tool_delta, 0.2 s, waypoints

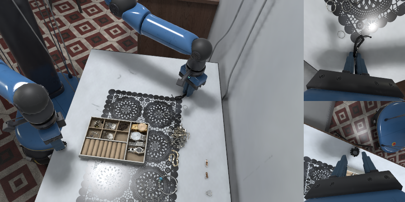R -262 689 329, 0 100 0, -49 0 87, 46. L 190 732 578, 0 100 0, -64 0 77, 11. Camera 745, 5 81 58, 100 -6 0

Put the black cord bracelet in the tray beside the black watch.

R499500500501500500500 L500500440500500514498
